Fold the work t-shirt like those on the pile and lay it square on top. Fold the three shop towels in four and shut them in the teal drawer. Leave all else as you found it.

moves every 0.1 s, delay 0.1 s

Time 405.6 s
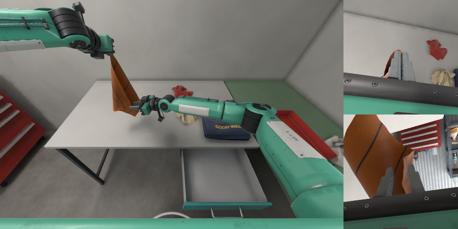C544 R445614385409532528470500404028e579583332 L432549398499557582600500501002e366509288 E500545

hold
R501499498
hold
hold
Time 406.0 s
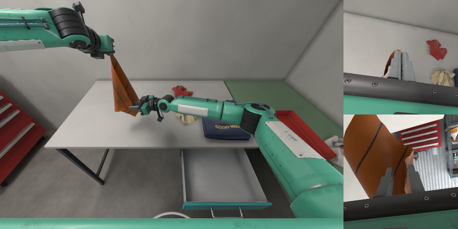C544 R444614385410532528470500405028e578583332 L432549398499556583600500501002e366509288 E500545

R501498498
hold
hold
hold
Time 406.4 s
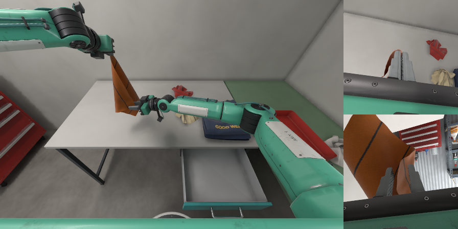C544 R445614385410532528470500405028e578583332 L432549398499557582600500501002e366509288 E500545

hold
R502499498
R502498499
hold
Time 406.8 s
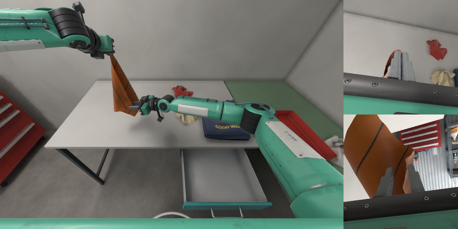C544 R445614385410532528470500405028e578583332 L432549398499557582600500501002e366509288 E500545

hold
R501499497
hold
hold
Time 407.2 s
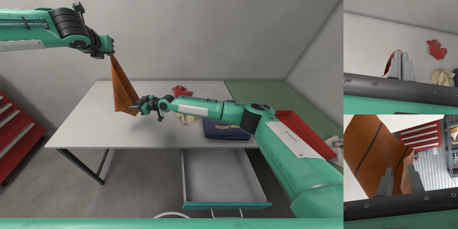C544 R445614385410532528470500405028e578583332 L432549398499557582600500501002e366509288 E500545

hold
hold
hold
hold
